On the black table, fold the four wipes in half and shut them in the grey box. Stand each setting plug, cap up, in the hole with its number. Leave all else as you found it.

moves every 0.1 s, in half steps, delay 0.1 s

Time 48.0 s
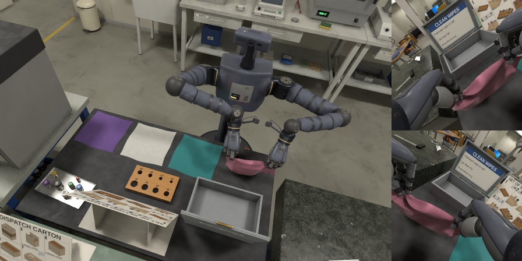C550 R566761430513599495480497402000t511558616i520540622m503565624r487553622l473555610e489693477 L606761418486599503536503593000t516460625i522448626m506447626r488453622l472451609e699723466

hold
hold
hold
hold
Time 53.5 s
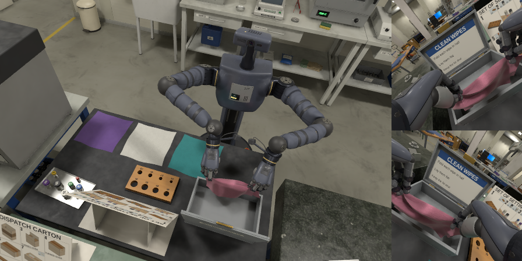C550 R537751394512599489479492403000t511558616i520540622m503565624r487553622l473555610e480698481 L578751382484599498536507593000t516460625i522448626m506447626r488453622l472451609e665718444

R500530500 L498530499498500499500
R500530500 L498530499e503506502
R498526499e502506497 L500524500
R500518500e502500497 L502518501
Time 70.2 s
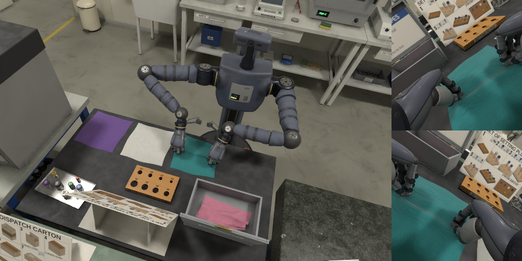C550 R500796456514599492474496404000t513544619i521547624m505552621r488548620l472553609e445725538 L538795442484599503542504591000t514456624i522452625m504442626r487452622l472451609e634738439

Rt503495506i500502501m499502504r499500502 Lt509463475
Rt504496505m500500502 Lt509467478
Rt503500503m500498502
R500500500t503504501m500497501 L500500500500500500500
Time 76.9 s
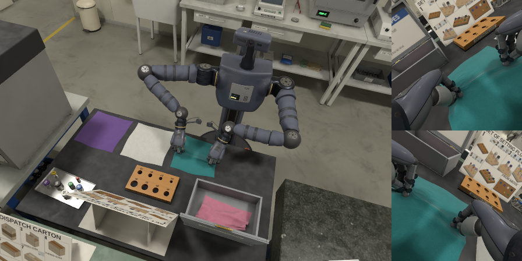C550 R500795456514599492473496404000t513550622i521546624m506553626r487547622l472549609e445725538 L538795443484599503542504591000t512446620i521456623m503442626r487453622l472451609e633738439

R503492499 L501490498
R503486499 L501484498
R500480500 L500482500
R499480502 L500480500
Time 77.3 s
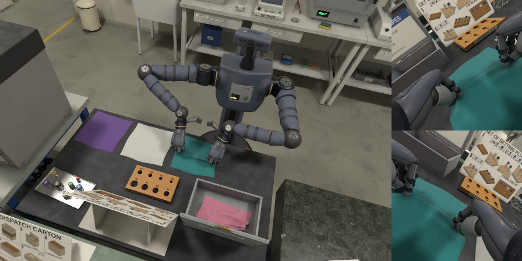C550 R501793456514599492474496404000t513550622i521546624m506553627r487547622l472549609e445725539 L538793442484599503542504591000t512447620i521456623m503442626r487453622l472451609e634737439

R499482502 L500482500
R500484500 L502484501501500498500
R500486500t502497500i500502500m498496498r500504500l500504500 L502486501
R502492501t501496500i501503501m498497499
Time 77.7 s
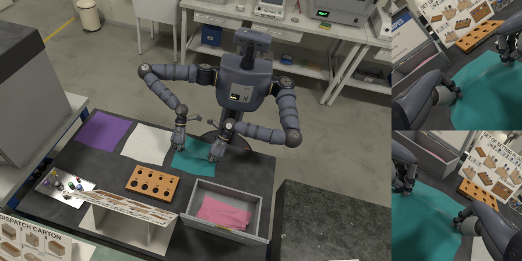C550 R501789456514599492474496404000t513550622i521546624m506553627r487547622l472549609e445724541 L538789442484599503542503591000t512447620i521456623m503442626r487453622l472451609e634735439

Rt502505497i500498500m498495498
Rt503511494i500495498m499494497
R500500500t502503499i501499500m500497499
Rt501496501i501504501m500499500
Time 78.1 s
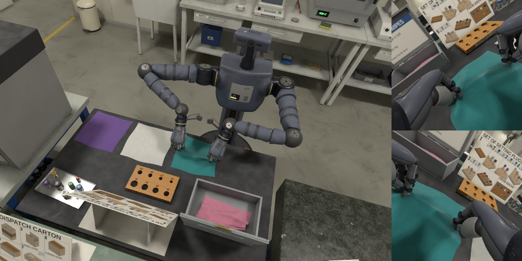C550 R501789457514599492474496404000t512548621i522546624m502553626r487550622l472553609e445724541 L538788442484599503542503591000t512447620i521456623m503442626r487453622l472451609e634735439

Rt501497501
hold
Rt501499500i501504501
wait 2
Ri502504501
Rt500500499
Rm501499499
hold
Rt500499500i502505502m500499499r500501500
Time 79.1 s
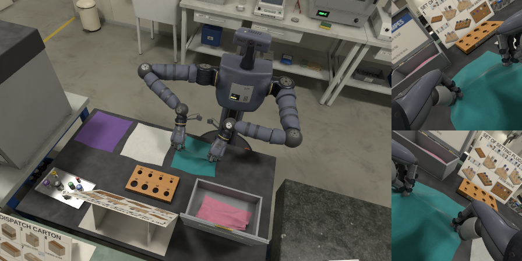C550 R501789457514599492474496404000t511546621i523546624m503552626r487550622l472553609e445724541 L538788442484599503542503591000t512447620i521456623m503442626r487453622l472451609e634735439

R501502503t500495501i502508503m500502500r500503500l500503500 L500502500
R502504504t500488502i502513503m499508501r500508500l500506500 L500506500
R502504504t499485502i501513502m499511501r500509500l500508500 L500510500
R502504504t500490501i500508500m501507500r500507500l500507500 L500510500
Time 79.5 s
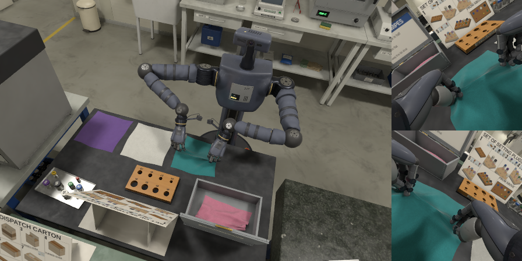C550 R501789457514599492474496404003t511538622i525556627m502557627r487556622l472557609e445724541 L538789442484599503542503591000t512447620i521456623m503442626r487453622l472451609e634735439

R501506505t501491501i499510500m501507499r500509500l500508500 L500510500
R501506505i498505499l501507500 L502510501
R501506505t502492500i498508499m500508499r500509500l500510500 L502512501
R501506505t502495500i498505499m500505499r500505500l500506500 L500512500
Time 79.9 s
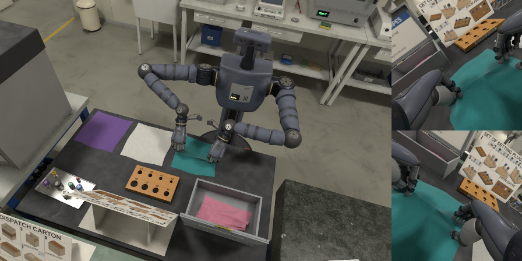C550 R501790458514599492474496404023t512527624i524566626m503566626r487566622l472567609e445725541 L538791443484599504542503591000t512447620i521456623m503442626r487453622l472451609e634736439

R503506506t501492501i499508500m501508500r500508500l500509500 L500510500
R503506506t501495501i499506500 L500510500e500500500
R501506505t501492500i499508499m500508500r500509500l500508500 L500510500e500500500
R502506504t501495500i499505500m500505500r500505500l500505500 L500508500e500502500
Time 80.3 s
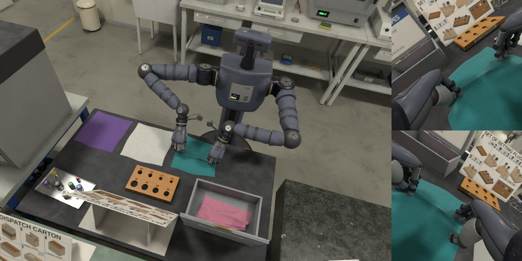C550 R502792459514599492474496404040t514520624i522574626m504574626r487574622l472577609e445725542 L538794442485599503542503591000t512447620i521456623m503442626r487453622l472451609e634738439

R502506504t501494500i499506499m500506499r500506500l500506500 L500508500
Ri500504500 L500506500
Rm500502500
Ri500501500
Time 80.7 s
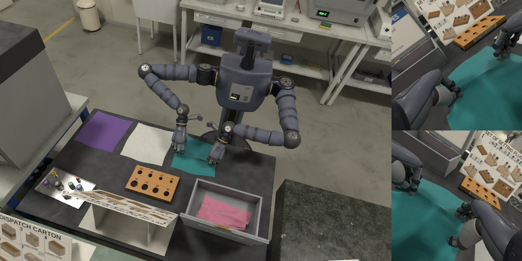C550 R502793460514599492474496404053t515513624i521581625m504581625r487581622l472584609e445725542 L538795442484599503542504591000t512447620i521456623m503442626r487453622l472451609e633738439

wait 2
R500502500 Lt508473483i497517491m502512494r500498500l499498501
R500504500 Lt505496496i500498499m501500497r500491501l497489502
Lt503527504i502476503m501486499r498476501l498473501
Lt503539505i502468502m500482500r500469500l501471500
Lt504546505i501467503m501480500r501473499l502482499
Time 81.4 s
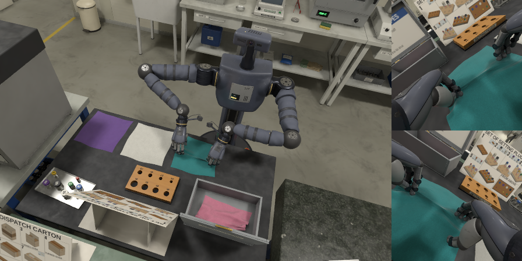C550 R502793460514599492474496404054t515513624i521581625m504581625r487581622l472584609e445725542 L538795442484599503542504591000t512448619i521452623m504437625r487444622l469439611e633738439

Lt501524501i498479499m500488500r503481498l502490498
Lt500511499i497487498m500493499r502488498l501495499
L500502500t499504500i498494499m500498500r500498500l501496499
Li500501500m500501500r499503501
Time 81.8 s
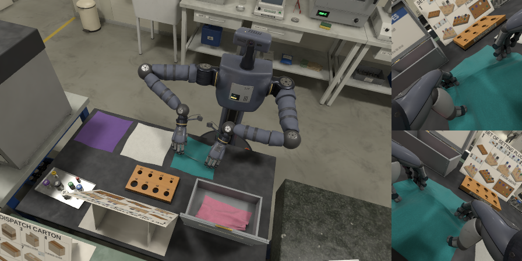C550 R502793460514599492474496404054t515513624i521581625m504581625r487581622l472584609e445725542 L538795442484599503542503591055t516488624i521418625m504418625r489415621l472418610e633738439

hold
Lt499502500
L502500501
L502494504t498502500
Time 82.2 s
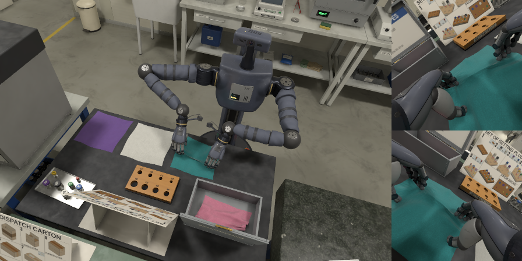C550 R502793460514599492474496404054t515513624i521581625m504581625r487581622l472584609e445725542 L538795442484599504542503591055t516488624i521418625m504419625r488418621l472416609e633738439

L502490504
L501486503t499499500
L501488503t501498500
hold
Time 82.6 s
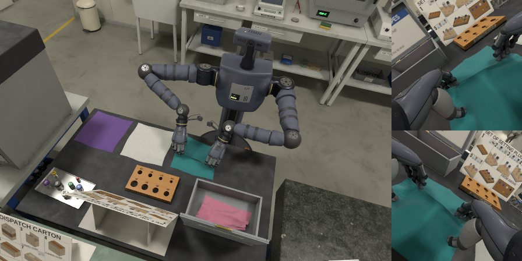C550 R502793460514599492474496404054t515513624i521581625m504581625r487581622l472584609e445725542 L538794443485599503542503591056t514490624i521418625m504419625r488418621l472416609e634738439

hold
hold
L499500495t500497500i500502500r500506500l500506500
R499500497 L497500489t501489499i500506500m500503500
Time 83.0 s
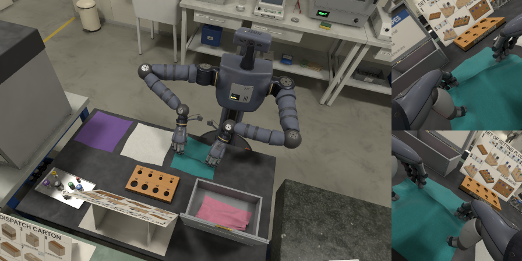C550 R502793460514599492474496404054t515513624i521581625m504581625r487581622l472584609e445725542 L538793443484599503542503591055t515488624i521418625m504419625r488418621l473416609e634737439

R499500495 L495500485t500493500i500503500m500502500
R499502495 L493502484t501481497i500510499m500506499r500503500l500503500
R499502495 L495502485t500499500i500501500m500501500
R498502496 L496502486t500490498i500507499m500504499r500504500l500504500
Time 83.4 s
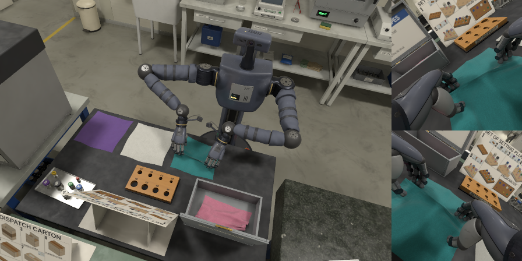C550 R502794459514599492474496404054t515513624i521581625m504581625r487581622l472584609e445725541 L537793440485599504542503591034t516474623i521426625m504423625r488424622l472423609e633737439

R499502497 L497502489t499508502i500498501m500502501r499500500l500499500
R499504497 L497502494i500499501r500499500l500499500
R501506498 L498504496
R500510500 L499508497t500503500
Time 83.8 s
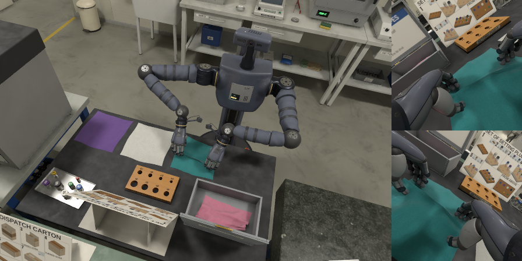C550 R501794458514599492474496404054t515513624i521581625m504581625r487581622l472584609e445725540 L537794438484599504542503591039t515479625i521426626m504425626r487425622l472423609e633738439

R500510500 L499510497
R500510500 L500508500
hold
L500502500
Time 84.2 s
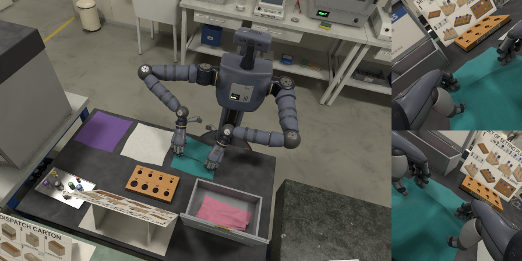C550 R501795458514599492474496404054t515513624i521581625m504581625r487581622l472584609e445725540 L536795438484599503542504591040t515480624i521425626m504425626r488425622l472423609e633739440

hold
Rm500501500
Rt500504501i500496500m500496500r500496500l500497500 Lt500496500i500505500m500505500r500504500l500504500
Rt500505500i500495500m500495500r500495500l500496500 Lt500495500i500506500r500505500l500505500
Ri500495500r500495500l500496500 Li500506500m500506500r500505500l500505500
R498508499500502500500i500495500m500495500r500495500l500496500 Lt500496500i500506499m500506499r500505500l500505500
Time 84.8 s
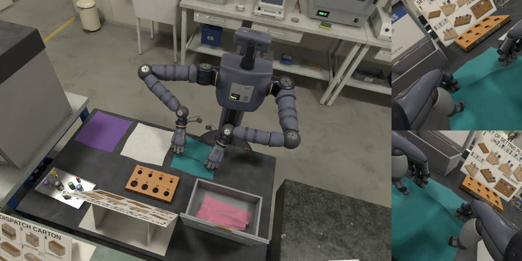C550 R501795458514599492474496404049t514513624i521578625m504578625r487577622l472580609e445725540 L536795438484599503542504591033t515477624i521430626m504427626r488429622l472427609e633739440

Rt501505500i500495500m500495500r500495500l500496500 Lt500496500i500506499m500506499r500505500l500505500
Ri500495500r500495500l500496500 Li500506500m500506499r500505500l500505500
Rt501501500i500495500m500495500r500495500l500496500 Lt500496500m500505500r500505500l500505500
Ri500495500m500499500r500495500l500495500 Lt500496500i500504500m500505500r500505500l500505500
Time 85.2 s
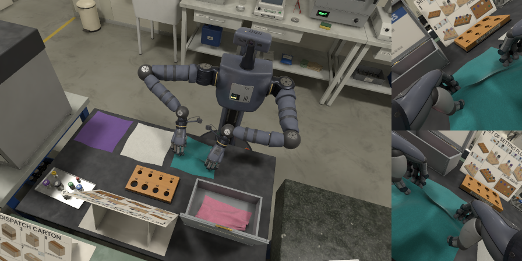C550 R501795458514599492473496404046t514513624i521572625m504576625r487572622l472576609e445725539 L537795438484599503542504591023t515473624i521437625m504433625r488435622l472433609e633739440

Ri500495500r500495500l500495500 Lt500495500i500505500m500505500r500505500l500505500
Ri500495500r500495500l500495500 Lt500495500i500505500m500506500r500505500l500505500
Ri500495500r500495500l500495500 Lt500495500i500505500m500506500r500505500l500505500
Ri500494500r500495500l501494500 Lt500495500i500506500m500506499r500505500l500505500
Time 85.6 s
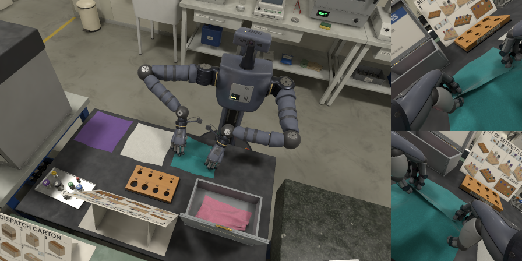C550 R501795458514599492473496404044t514512624i521567626m504575625r487566622l472569609e445725539 L536795437484599503542504591013t515468624i521443626m504436626r488441622l472440609e633739440

Ri500494500r500494500l501494500 Lt500495500i500505500m500501499r500505500l500505500
Ri500493499m500501500r500494500l500494500 Lt500495500i500506500r500505500l501505500
Ri500492499r500494500l500494500 Lt500494500i500506499r500505500l501506500
Ri500493499r500498499l500494500 Lt500493499i500506498r500505500l500506500
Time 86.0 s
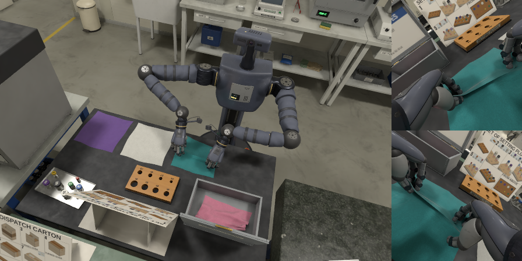C550 R501795458514599492473496404041t515512624i521561626m504575625r487561622l472562609e445725539 L536795438484599503542504591007t515464625i521447626m504438625r488447622l472446609e633739440

Ri500495500l500494500 Lt500491499i500503499r500505500l500504500
Ri500495500l500494500 Lt500487496i499508497m500503499r500501500l500499500
Ri500495500l500494500 Lt503471487i498518493m500507497
Ri500494499l500494500 L499504497t506457475i496527487m500512495l500498500
